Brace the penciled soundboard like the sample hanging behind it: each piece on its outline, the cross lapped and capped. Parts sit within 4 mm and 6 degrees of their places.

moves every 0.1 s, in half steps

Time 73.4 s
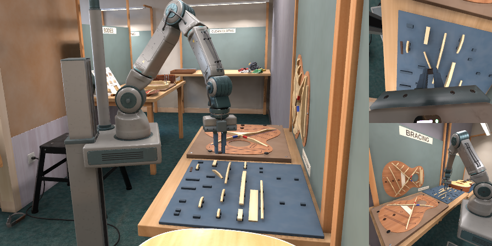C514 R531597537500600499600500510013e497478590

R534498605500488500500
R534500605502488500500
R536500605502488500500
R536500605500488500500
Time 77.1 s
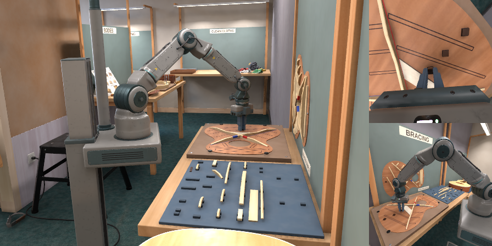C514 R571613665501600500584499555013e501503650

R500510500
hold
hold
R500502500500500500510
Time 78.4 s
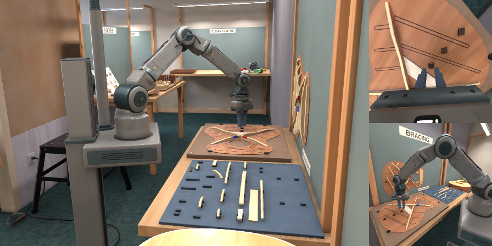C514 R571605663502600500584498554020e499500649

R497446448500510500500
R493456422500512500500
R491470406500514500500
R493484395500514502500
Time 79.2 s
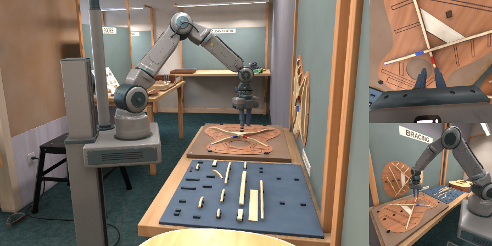C514 R568597623501600500593499536020e498487632

R491500393500514500500
R490500392500514502500
R490500392500514502500
R493500393500514500500
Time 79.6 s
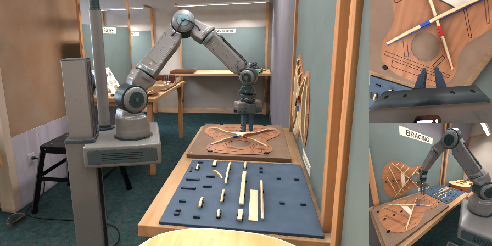C514 R567597600501600500597499526020e500485622

R493500393500514500500
R492500391500514500500
R490502392500514500500
R491500393500514500500
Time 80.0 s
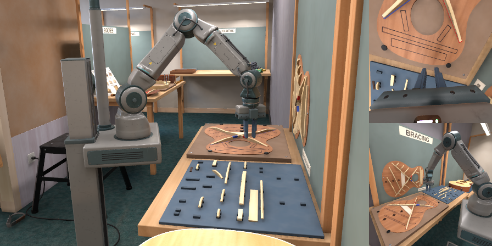C514 R565597577501600500599499515020e504485612

R491500393500516500500
R493500393500516500500e525516457
R492500391498514500500e525518456
R493502393498514500500e524520450
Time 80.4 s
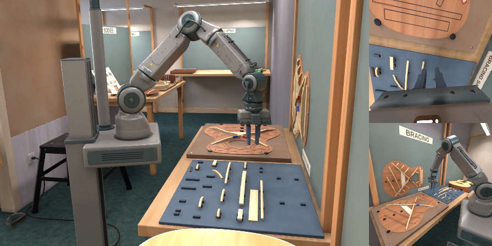C514 R564597554500600500600500505020e509487602

R493500393500514500500e522520444
R492502391500514500500e524524441
R490500392500514500500e521526440
R490502392500514500500
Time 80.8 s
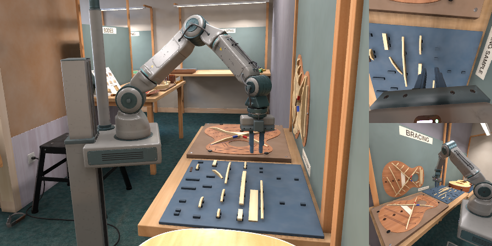C514 R562597530500600500600500494020e514492590

R493502393500514500500
R493502395500514500500
R493502403500514500500
R494504417500512500500
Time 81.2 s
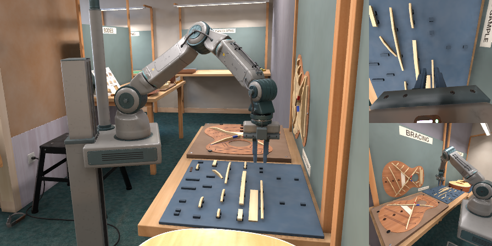C514 R560598509500600501599500484020e518500576

R494506438500508498500
R496504456500506498500
R498502472
R498500484
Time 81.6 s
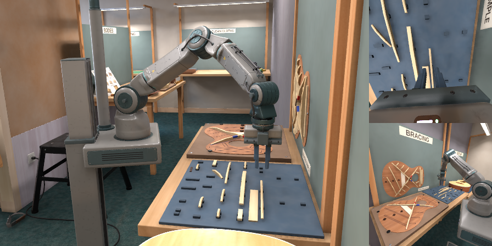C514 R560598500500600501598500480020e518504568

hold
R500500500
hold
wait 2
R499516496498502500500
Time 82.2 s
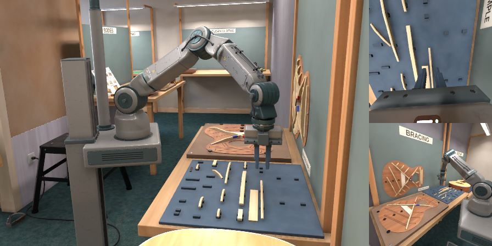C514 R560598500500600501598500480020e518504568

R498532492
R498540490
R498540492498500500500
R499540496
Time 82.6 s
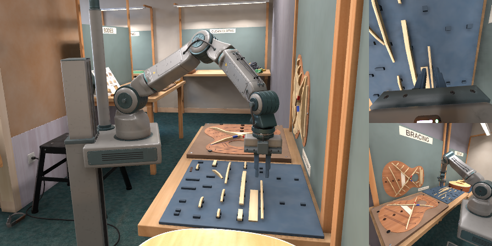C514 R559606498500600499598500479020e520508566

R500538498
R498532498
R498526498
R500518500
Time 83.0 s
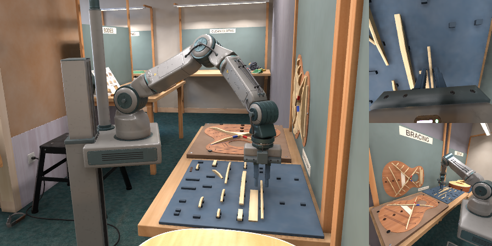C514 R559613498500600499598500479020e522511564

R502512500
hold
hold
hold
R498500500500500500480
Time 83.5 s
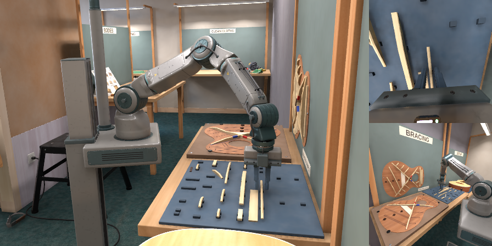C514 R560615498500600499598500479020e522512564

hold
hold
hold
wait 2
R500480500
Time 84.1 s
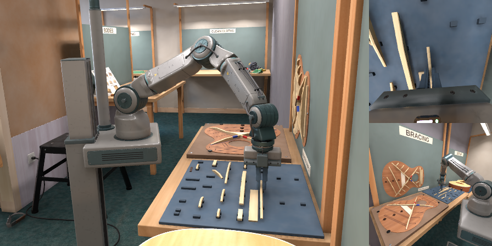C514 R559615498500600499598500479006e522512564

R500458502
R501444512500492500500
R502442528500484500500e487460532
R503446552500476500500e484452549
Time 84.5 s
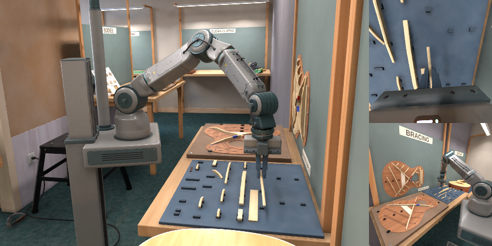C514 R559604500500600499599499485006e520506568

R503456577500472500500
R503470596500468500500
R501482604500468500500
R501492606500468502500
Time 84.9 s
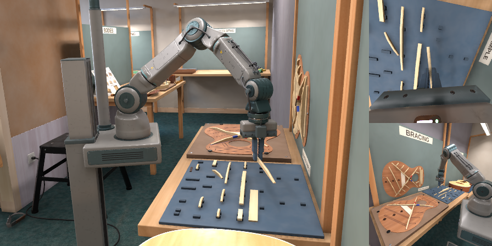C514 R560598519501600499600499507006e515494581

R503496606500468502500
R503498608500466500500
R503498608502466500500
R501498606502468500500
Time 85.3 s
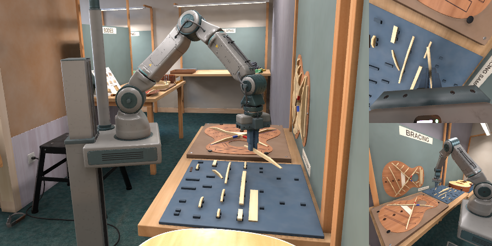C514 R560597542501600499595499532006e509487592

R503500606500468500500
R501500606500468502500
R502500608500468502500
R501500606500466500500
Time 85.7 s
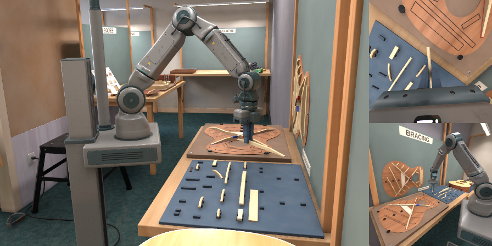C514 R560597565501600499585500553006e503483601

R503498606502466500500e479488544
R503498606502468500500
R503500606500468500500
R501500606500468500500
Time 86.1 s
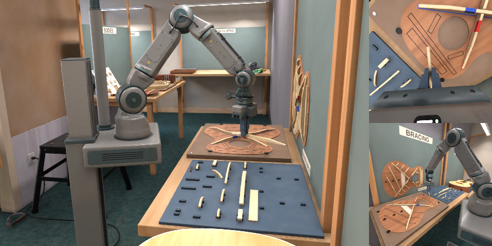C514 R561597588501600500569499572006e499480610

R503498606502468500500
R503498606502468502500
R503500606500466502500
R503500606500466500500
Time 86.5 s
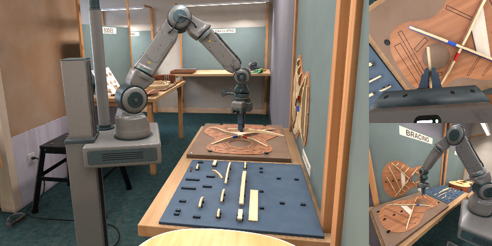C514 R561597611500600500550500587006e496480618

R503500606500468500500
R503500606502468500500
R501500606502468500500
R501500606500466500500
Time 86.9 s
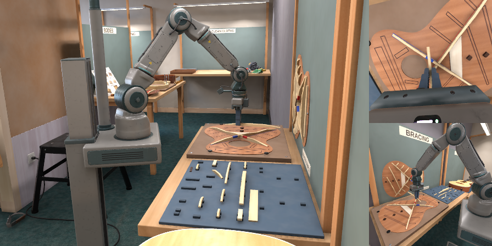C514 R562597631500600501530499595006e495482625

R503500606500466500500
R503506606502468500500
R502514602502468500500e506528546
R502522592500470500500
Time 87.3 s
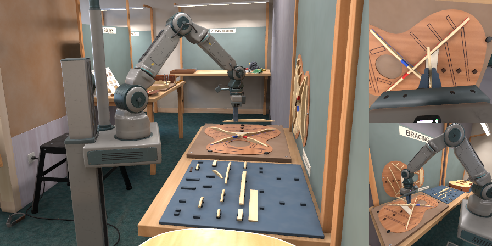C514 R562598656500600501503499600006e496486634

R503526577500474500500
R502526557502482500500
R500522539502488500500
R501516522500492500500
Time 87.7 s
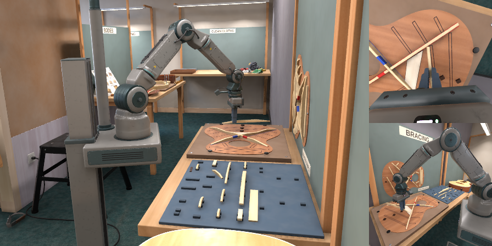C514 R562603669500600501488499599006e498492641

R500510510500494500500
R501504504
hold
hold
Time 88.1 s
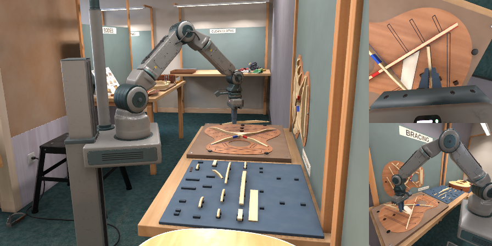C514 R562605671500600501486499599006e499494641

hold
hold
R498510500500500498500
R498522500
R498530500498500498500
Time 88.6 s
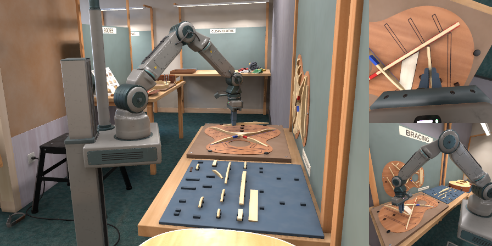C514 R562608671501600500486500599006e499494642

R500528500
R500524500
R500518498
R502514498
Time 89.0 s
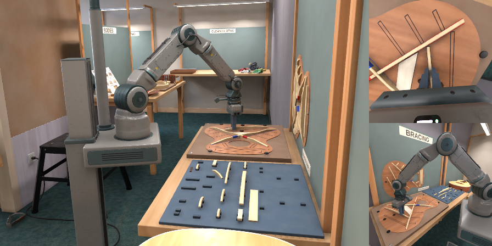C514 R562612671501600500486501599006e501497644

R500510500
hold
hold
R500502500
R500504500
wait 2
R500504500500500500530
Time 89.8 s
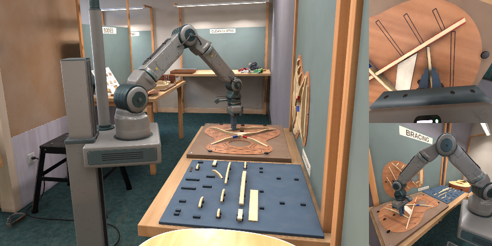C514 R562613671501600500486501599006e501498644

hold
hold
hold
hold
hold
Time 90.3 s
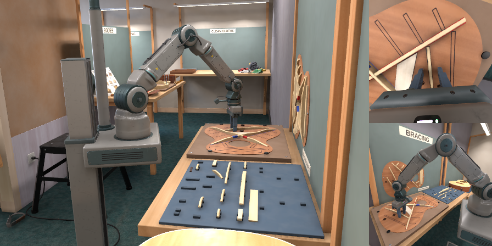C514 R562614671501600500486501599036e501498644

R500482498
R499460496
R500442490500496500500
R499438478500490500500
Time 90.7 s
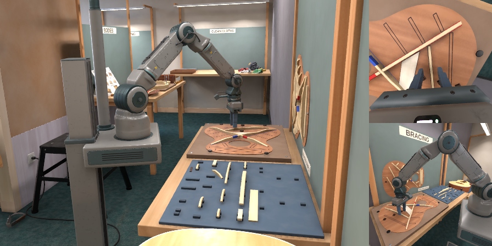C514 R562607670501600500485501599036e499494642

R497442451500486500500
R494450428500484500500
R491464406500484500500
R491480393500482500500
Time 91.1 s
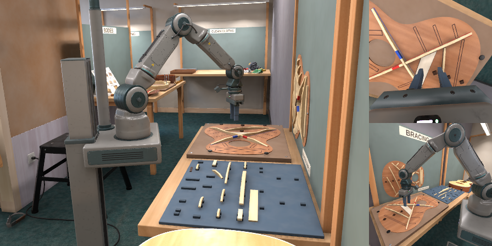C514 R561596656502600500474501597036e495485631

R489492388500482500500
R489496388500482500500
R489498388500482500500
R491500387500480500500
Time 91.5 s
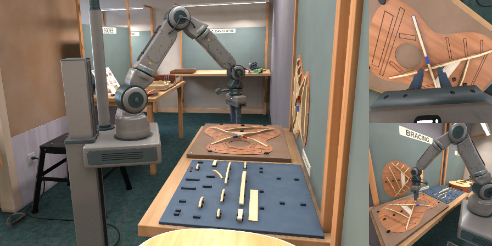C514 R559595632502600500461500592036e494479618

R491500387500480500500
R491500387500482500500
R489500388500482500500
R489500388500482502500e500494455
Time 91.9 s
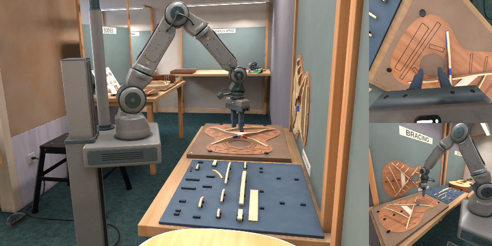C514 R557595608502600501448500586036e493476606

R491500387500482500500
R491500387500480500500
R489500388500480500500
R491500387500482500500
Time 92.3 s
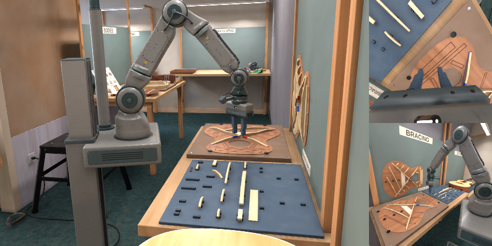C514 R555595583501600501437500577036e494476595

R492500389498482500500
R491500387498482500500
R489502388500482500500
R491502387500482498500
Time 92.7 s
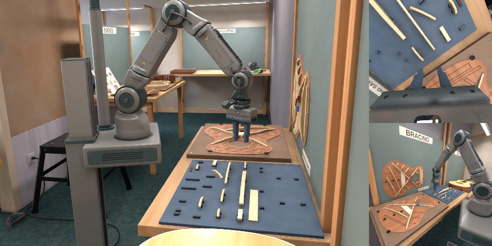C514 R553596559500600501427500568036e495477584

R491502387500480498500
R491500387500480500500
R491500387500482500500
R491500387500482500500
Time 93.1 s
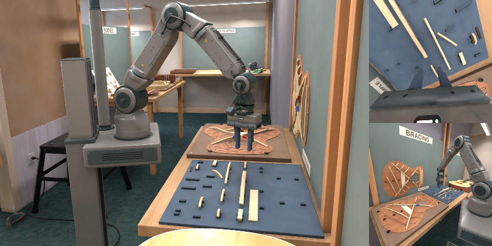C514 R552596535500600501418500557036e496481571

R491502387500482498500
R489502388500482498500e506528445
R489502388498482500500e506532445
R492500389498480500500e503536440
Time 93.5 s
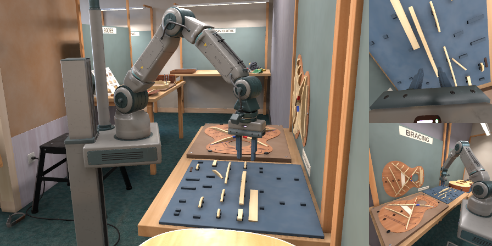C514 R549596511500600501411500545036e497487559

R491500387500480498500e500540434
R491500385500482498500
R491502385500482500500
R492502389500482500500
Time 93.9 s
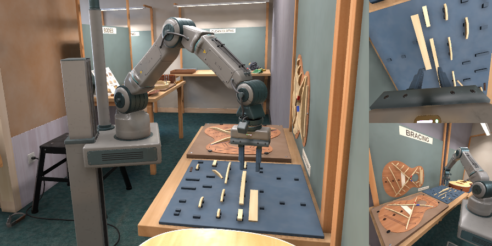C514 R548596489500600501406500534036e497497544

R492502401500484498500
R492500416498486498500
R494500436498490498500
R496500456500492498500
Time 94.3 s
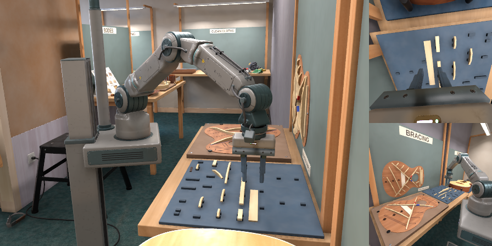C514 R546596468500600501403500522036e496507533

R498500474
R499500486500498500500
R501500494
hold
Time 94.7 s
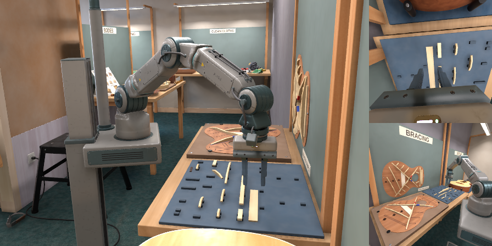C514 R546596464500600501402500520036e496511530

hold
hold
hold
R501524506498500500500
R502546510
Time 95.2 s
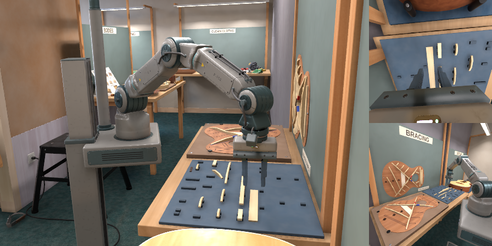C514 R546598464500600500402500520036e496511531

R502560510498502500500
R501562506498502500500
R500554502
R500546502498500500500
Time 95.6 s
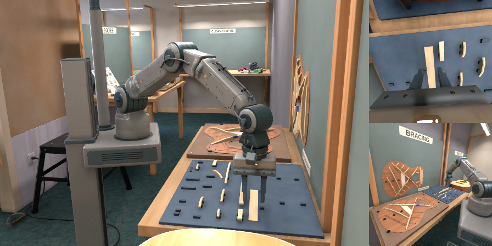C514 R546610466500600499402500521036e498515529

R500532500
R498526500
R500516498
R500512500
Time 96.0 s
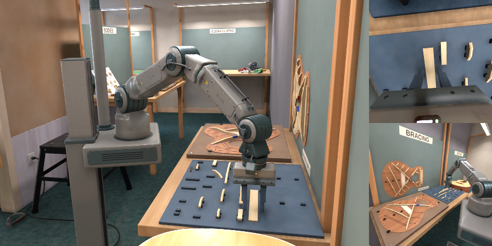C514 R546616466500600499402500521036e499518528

hold
hold
hold
R500500500500500500482
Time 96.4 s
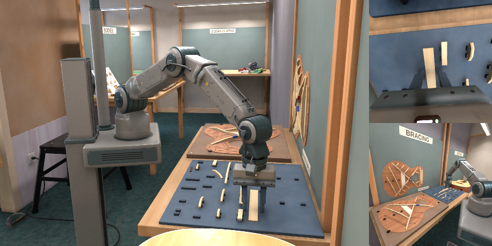C514 R546617466500600498402500521036e499518528

hold
hold
hold
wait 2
R500480500
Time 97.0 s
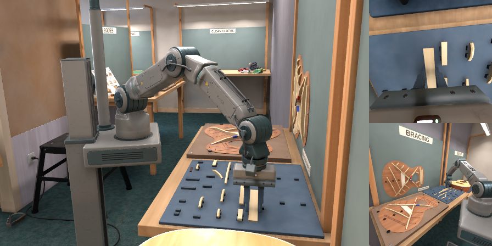C514 R546617466500600499402500521023e499518528

R500458500500502500500
R500442508500508500500
R498438521500518500500
R500440547500526502500
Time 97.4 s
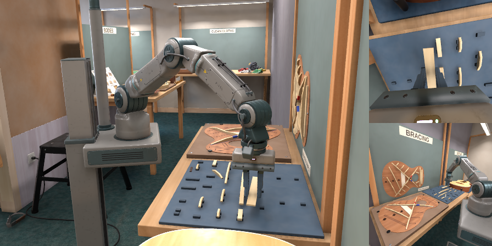C514 R546605469500600498404500530023e498511532

R502446573500530502500e505432560
R502462592500532502500
R500476602502534502500
R501488606502536502500
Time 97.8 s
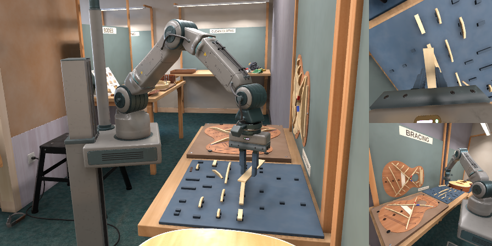C514 R546598489499600499414500552023e498497545

R502494608500536502500
R502498610500536502500
R500498609500536500500
R500498609500536500500
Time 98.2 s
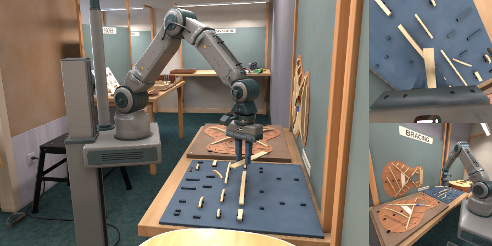C514 R546597512500600499431500573023e498487560

R502498608500536502500
R502498608502536502500
R501498606502536500500
R501498606500536500500
